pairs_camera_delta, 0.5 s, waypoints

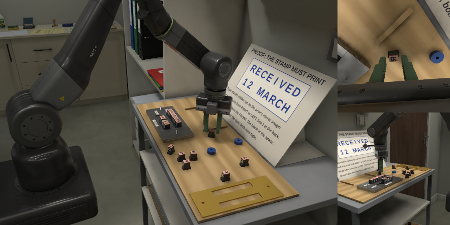R 148 56 999, 0 89 46, 95 15 -29, 30. Base. Camera 554, 0 -89 -46

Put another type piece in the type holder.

position x=+0 y=+9 z=+6 rotation rx=+0.1 ry=+0.1 rz=-0.1 | base forward=+0 left=+0 turn_left=+0.0
